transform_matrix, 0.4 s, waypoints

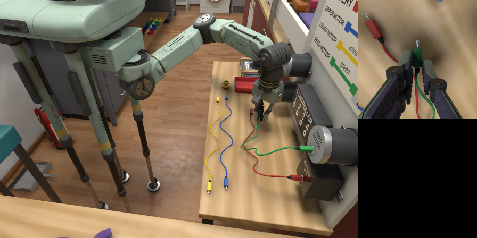R 704 56 51, 5 10 -99, 92 -39 0, 12. Base. Camera 658 -647 598, -29 70 -65, 94 35 -4
matrix: 0.390 0.920 0.046 0.704 0.914 -0.393 0.102 0.056 0.112 0.003 -0.994 0.051; gripper: 0.012
base: 0.000 0.000 0.000

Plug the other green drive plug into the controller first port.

matrix: 0.746 0.660 0.085 0.707 0.655 -0.751 0.080 0.042 0.117 -0.004 -0.993 0.111; gripper: 0.000
